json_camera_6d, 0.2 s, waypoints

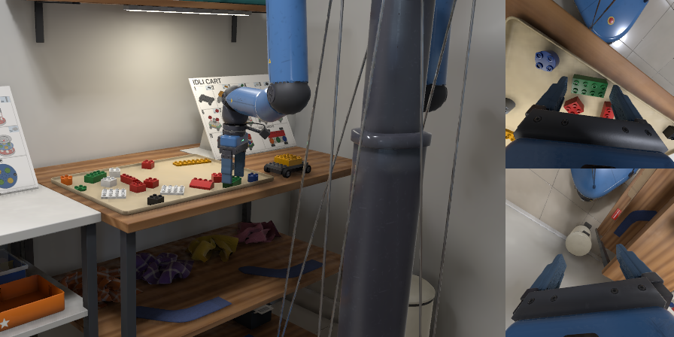R 442 -115 1918, -4 97 24, -100 -4 -2, 94. L -57 21 1745, -4 97 24, -36 21 -91, 79. Base. Camera 487, 4 -97 -25
{"right": {"position": [0.442, -0.115, 1.918], "rotation": [0.015, 0.246, -0.969, -0.999, -0.039, -0.025], "gripper": 0.094}, "left": {"position": [-0.057, 0.021, 1.745], "rotation": [0.931, 0.127, -0.342, -0.363, 0.211, -0.908], "gripper": 0.079}, "base": [0.000, 0.000, 0.000]}

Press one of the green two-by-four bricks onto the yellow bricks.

{"right": {"position": [0.442, -0.115, 1.918], "rotation": [0.015, 0.245, -0.969, -0.999, -0.039, -0.025], "gripper": 0.094}, "left": {"position": [-0.057, 0.026, 1.746], "rotation": [0.931, 0.128, -0.342, -0.362, 0.212, -0.908], "gripper": 0.079}, "base": [0.000, 0.000, 0.000]}
